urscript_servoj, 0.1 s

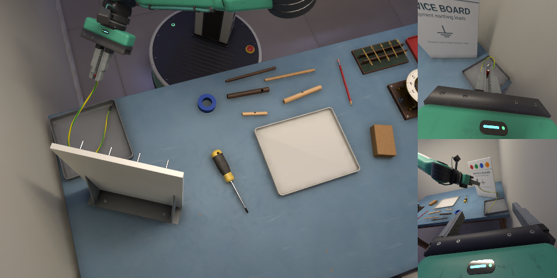R joints -15 23 43 125 -82 74 -46, 439 -403 305, 74 65 -18, 66 -75 -4, 110. L joints 91 3 -110 92 -147 73 103, 671 -114 254, 81 -9 -58, -10 -99 1, 6. Torso joints 740. Camera 1024 225 1039, -34 -4 -94, -31 95 7
servoj([-0.2577, 0.4076, 0.7449, 2.1893, -1.4350, 1.2852, -0.8083]) # right
rq_move(0) # right
servoj([1.5907, 0.0580, -1.9128, 1.6069, -2.5722, 1.2685, 1.7914]) # left
rq_move(241) # left
set_torso([0.740])

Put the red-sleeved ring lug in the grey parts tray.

servoj([-0.2569, 0.4094, 0.7453, 2.1914, -1.4350, 1.2847, -0.8041]) # right
servoj([1.5333, 0.0402, -1.9678, 1.5769, -2.6488, 1.2039, 1.8176]) # left
rq_move(255) # left
set_torso([0.738])
